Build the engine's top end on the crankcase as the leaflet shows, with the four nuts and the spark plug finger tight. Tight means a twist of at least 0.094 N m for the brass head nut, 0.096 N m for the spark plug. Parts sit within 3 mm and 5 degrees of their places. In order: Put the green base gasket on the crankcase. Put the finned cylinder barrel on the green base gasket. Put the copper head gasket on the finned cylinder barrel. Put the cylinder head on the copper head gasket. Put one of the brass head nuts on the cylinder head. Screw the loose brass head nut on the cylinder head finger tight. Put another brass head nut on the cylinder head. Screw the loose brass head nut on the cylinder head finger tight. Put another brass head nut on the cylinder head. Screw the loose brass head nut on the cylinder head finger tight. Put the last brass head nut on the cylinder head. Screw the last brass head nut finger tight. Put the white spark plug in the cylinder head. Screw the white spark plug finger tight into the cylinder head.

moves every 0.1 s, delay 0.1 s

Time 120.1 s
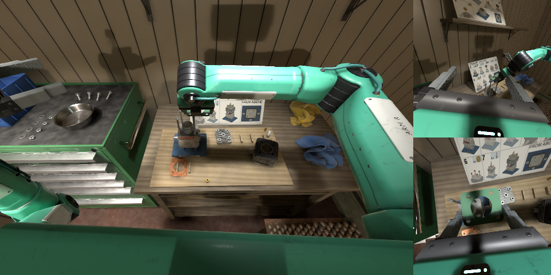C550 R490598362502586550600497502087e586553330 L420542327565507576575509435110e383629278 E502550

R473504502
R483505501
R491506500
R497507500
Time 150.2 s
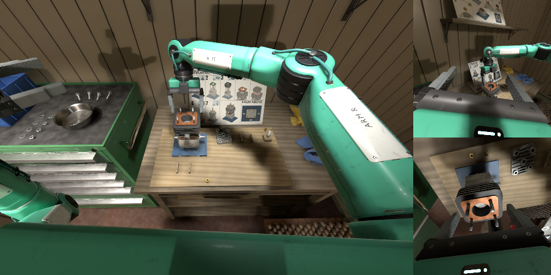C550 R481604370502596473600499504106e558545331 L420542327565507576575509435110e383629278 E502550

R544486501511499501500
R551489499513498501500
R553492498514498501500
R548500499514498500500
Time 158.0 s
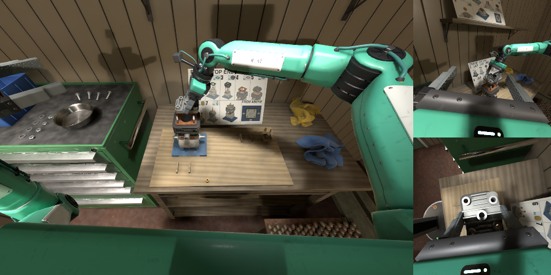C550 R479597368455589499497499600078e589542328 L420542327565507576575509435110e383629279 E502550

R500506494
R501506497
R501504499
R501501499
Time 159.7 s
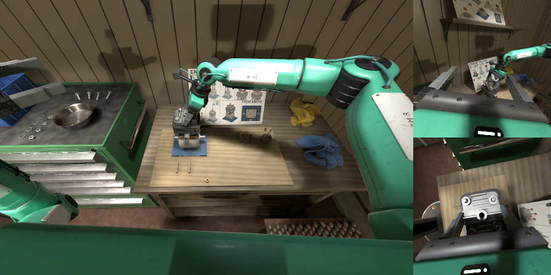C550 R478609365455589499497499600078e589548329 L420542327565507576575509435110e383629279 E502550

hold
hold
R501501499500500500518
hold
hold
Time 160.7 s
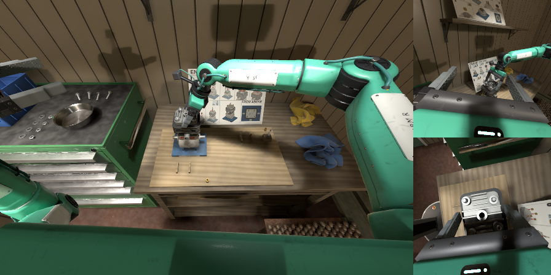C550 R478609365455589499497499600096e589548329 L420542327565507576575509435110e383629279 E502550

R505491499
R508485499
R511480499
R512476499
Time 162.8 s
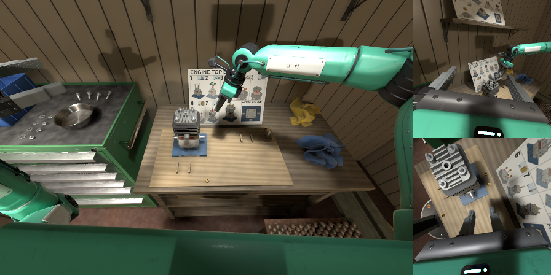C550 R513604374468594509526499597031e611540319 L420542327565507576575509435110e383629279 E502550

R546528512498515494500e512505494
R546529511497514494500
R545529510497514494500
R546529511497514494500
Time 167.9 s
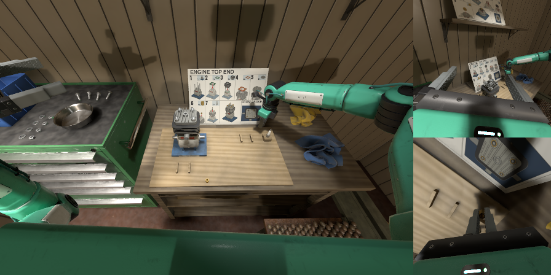C550 R571646391501600500561499579012e617555317 L420541327565507576575509435110e382629279 E502550

R454467492499454500500
R455466493500453500500
R454467492500453500500
R454468492500453500500e477487510
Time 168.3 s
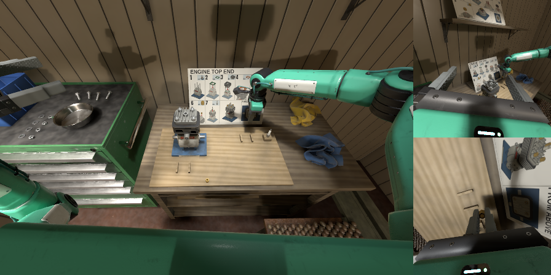C550 R552632388501600500498500600012e611549320 L420541327565507576575509435110e382628279 E502550

R455468492499453500500e474488511
R455467492500453500500e474489510
R455467492500454500500e473490509
R455467492500453501500e471490509
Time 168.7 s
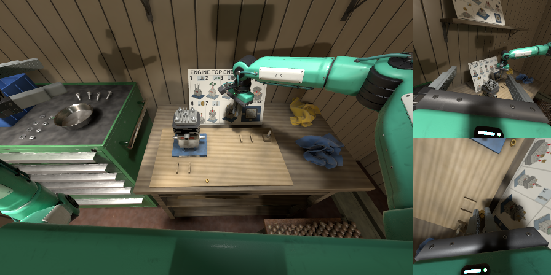C550 R533619385501600500435501576012e602544324 L420542327565507576575509435110e383629278 E502550

R455467493500453500500e468490509
R455467493500453500500e466490508
R454469492500453500500
R454473492500453500500
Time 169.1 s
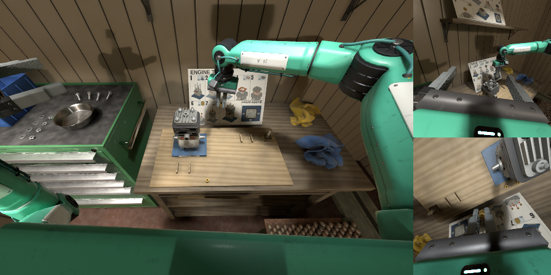C550 R513606382501600501401501517012e589539327 L420542327565507576575509435110e383629278 E502550

R452478492500453500500
R451485491500454500500
R454492491500459500500
R460496493501465500500
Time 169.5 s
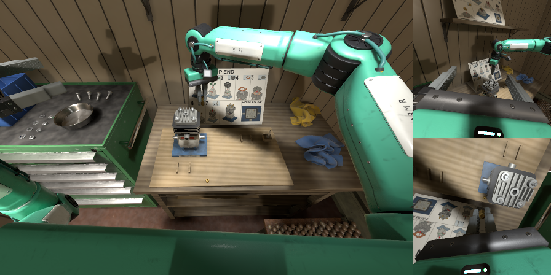C550 R493596379501600500413501451012e573537330 L420542327565507576575509435110e383629279 E502550

R471498495501474501500
R482499496500483501500
R492499497500492501500
hold
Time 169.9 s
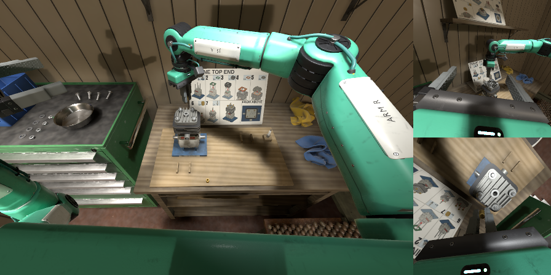C550 R479596377501600500439501421012e562539331 L420542327565507576575509435110e383629279 E502550

hold
hold
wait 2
R502499499
hold
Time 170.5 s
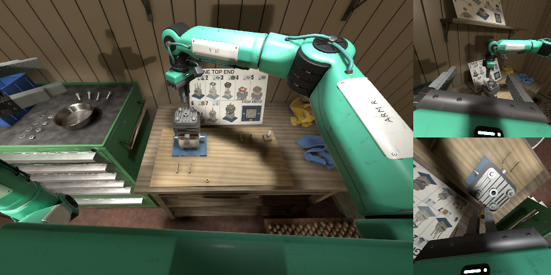C550 R479596377500600501441501419012e561539331 L420542327565507576575509435110e383629279 E502550

hold
hold
R498500496
R495501493500499500500
R491503491
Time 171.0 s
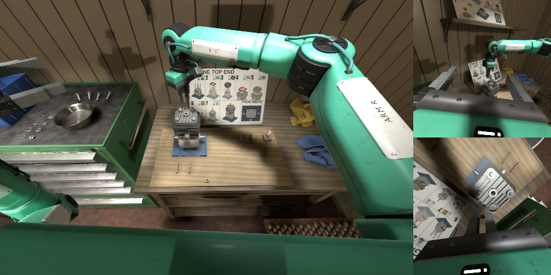C550 R478596376500600501441501419012e561539331 L420542327565507576575509435110e383629279 E502550

R489505490500499500500
R490507491500499500500
R493508493500499500500
R497508496
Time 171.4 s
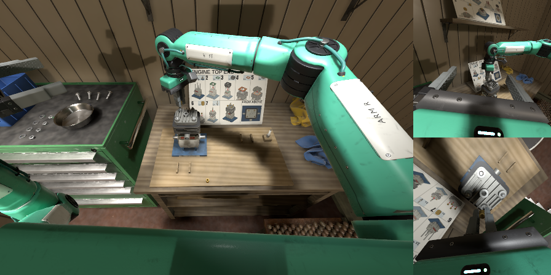C550 R474599373501600500442501418012e559540331 L420542327565507576575509435110e383629279 E502550

R500507498
R501506499
R501506499e497501500
R501504499
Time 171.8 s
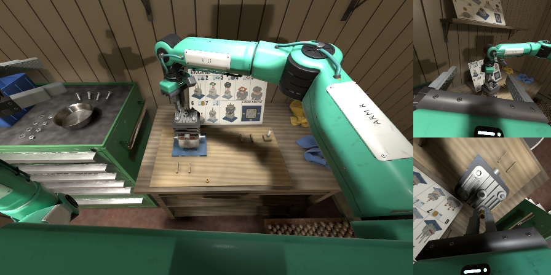C550 R473602372501600500442501418012e558542331 L420542327565507576575509435110e383629279 E502550

R502502499
hold
hold
R502501499500524500500
R501501499500548500500
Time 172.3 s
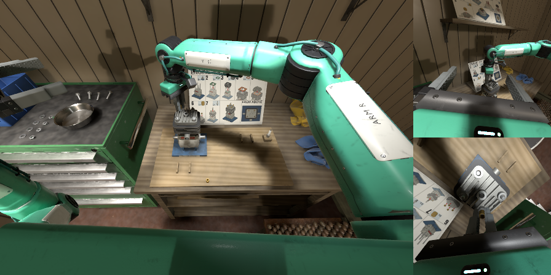C550 R473603372501600500443501418012e558542331 L420542327565507576575509435110e383629279 E502550

R501501499500559500500
R501501499500560500500
R502501499500560500500
R502501499500560500500
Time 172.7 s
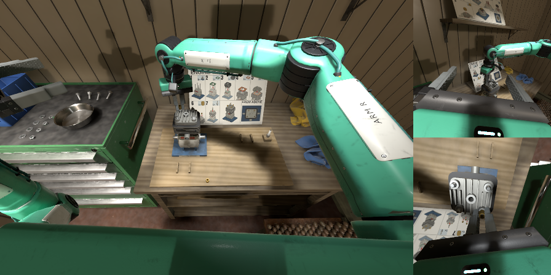C550 R473603372501600501402501481012e557540331 L420542328565507576575509435110e383629279 E502550

R502501499500560500500e496492498
R502500499500560500500
R502500499500560500500
R502500499500561500500
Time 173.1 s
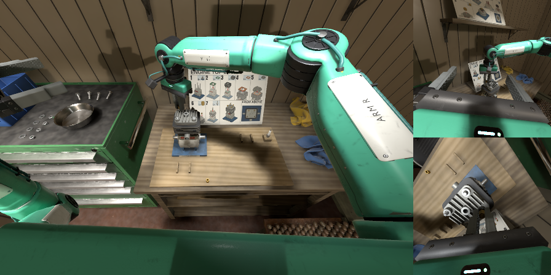C550 R473603372501600501422500562012e556536330 L420542327565507576575509435110e383629279 E502550

R502500499500561500500
R502500499500560500500
R502500499500560500500e494491497
R502500499500560500500
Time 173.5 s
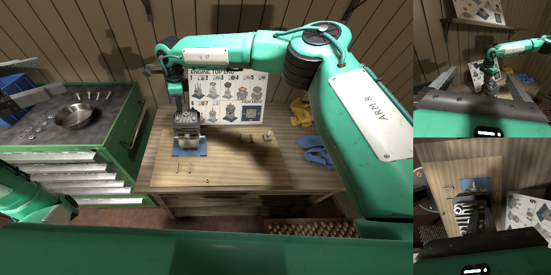C550 R473603372501600500497500600012e555533329 L420542327565507576575509435110e383629279 E502550

R502500499500560500500
R502500499500560500500
R502500499500560500500
R502500498500560500500e492489496
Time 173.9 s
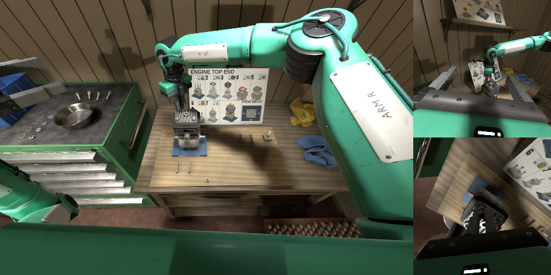C550 R473603372501600500575499566012e554529328 L420542327565507576575509435110e383629279 E502550

R502500498500559500500
R502500498500559500500
R502500498500559500500
R502500498500560500500
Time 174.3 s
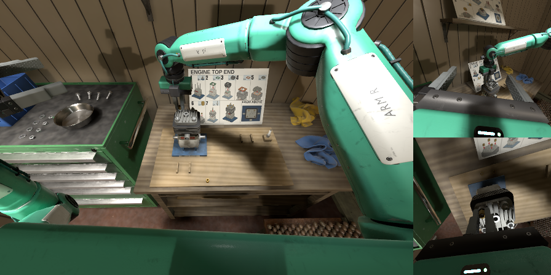C550 R473603372501600501599499485012e552524326 L420542327565507576575509435110e383629279 E502550

R502500498500560500500e488488493
R502500498500559500500e492495497
R502500498500559500500
R502499498500559500500
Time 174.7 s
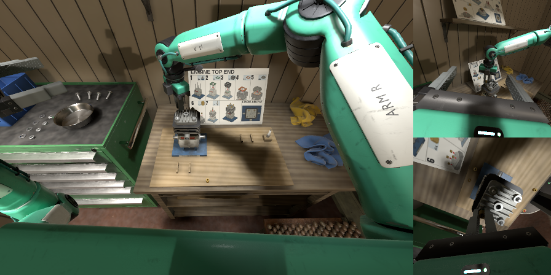C550 R473603373501600501553500415012e549519324 L420542327565507576575509435110e383629279 E502550

R501499498500560500500
R501499498500556500500
R501499499500535500500
R501499499500513500500
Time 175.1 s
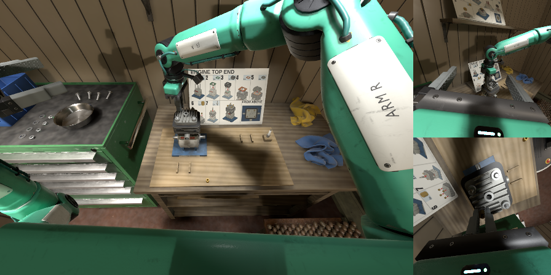C550 R473603372501600501470501404012e545515321 L420542327565507576575509435110e383629279 E502550

hold
hold
R502499499500500500511
hold
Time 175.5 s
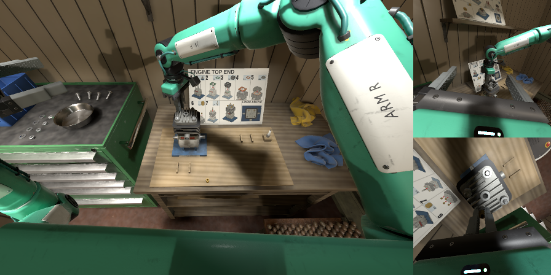C550 R473603372501600501460501409012e544514320 L420542327565507576575509435110e383629279 E502550

hold
hold
R501499498500496500500
R501499498500476500500
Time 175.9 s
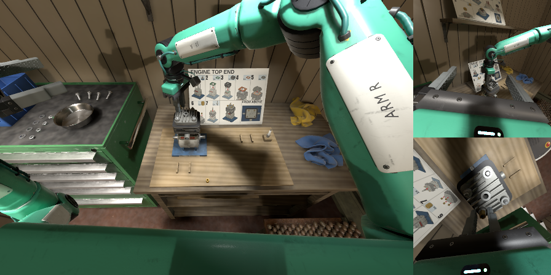C550 R474604372501600501460501409023e544514320 L420542327565507576575509435110e383629279 E502550

R501499499500454500500
R501499500500442500500
R501499499500440500500
R501498499500440500500
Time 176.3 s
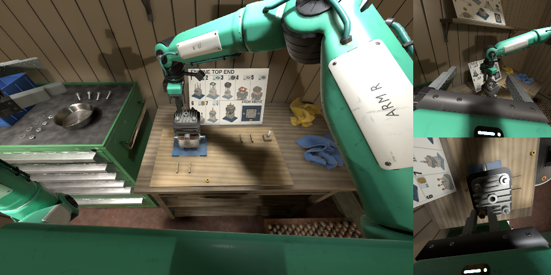C550 R473603372501600500514500401023e547518323 L420542327565507576575509435110e383629279 E502550

R501498498500441500500
R500499498500441500500
R501499499500440500500
R501499499500440500500
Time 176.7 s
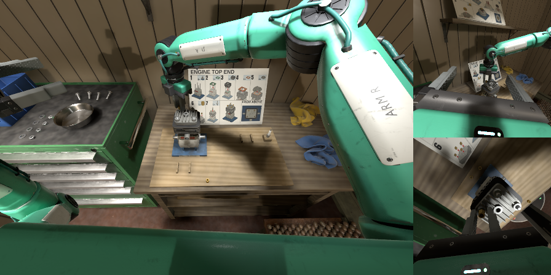C550 R473603372501600500585499447023e551523326 L420542327565507576575509435110e383629279 E502550

R501499499500441501500
R501499499500441501500
R501499499500440500500e502511503
R501499499501440500500
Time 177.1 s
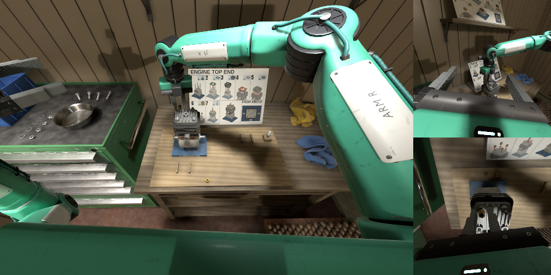C550 R473603372501600500595499531023e554529328 L420542327565507576575509435110e383629279 E502550

R500499498501440500500
R501499498500441500500
R502499499500441500500
R502499500500440500500
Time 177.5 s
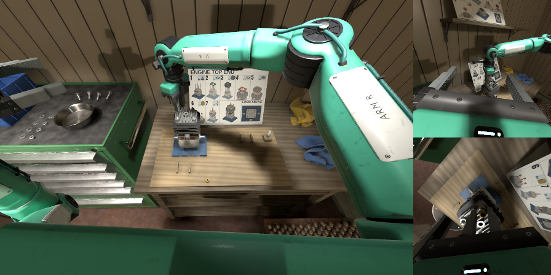C550 R473603372501600501537499593023e555533329 L420542327565507576575509435110e383629279 E502550

R501499499500440500500e499509502
R501499499500440500500
R501499498500441500500
R501500498500441500500
